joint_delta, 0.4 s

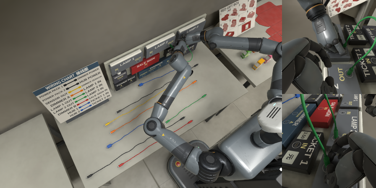R joints 91 76 -99 95 111 -11 -68, 741 -257 260, 76 -12 -63, 19 98 5, 0, tips 18 42 107, 25 64 110, 6 45 63, -14 43 56. L joints 68 29 -55 93 39 -44 -17, 688 -120 328, 76 -8 -64, -7 98 -20, 9, tips 17 -29 107, 25 -64 109, 6 -44 75, -13 -40 67. Torso joints 641. Base. Camera 185 489 1279, 35 -25 -90, -58 -81 0

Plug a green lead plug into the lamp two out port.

R243488831437720445279501t506523482i498478487m500500499r500500500 L501499499495503503497501t500500500i500500500m500500500r500500500 B500500500
